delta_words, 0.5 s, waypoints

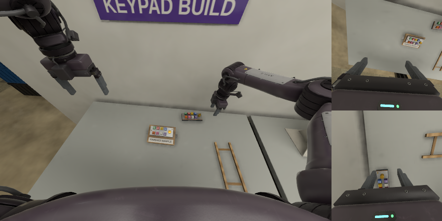R 315 564 452, 0 100 1, -1 1 -100, 60. L -275 265 300, 0 100 0, 100 0 0, 110. Base. Head 0 51. Camera 696, 0 78 62, 100 0 0

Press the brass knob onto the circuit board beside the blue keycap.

R right 2 near 1 tipaway 0 L left 1 tipaway 0 B500500500
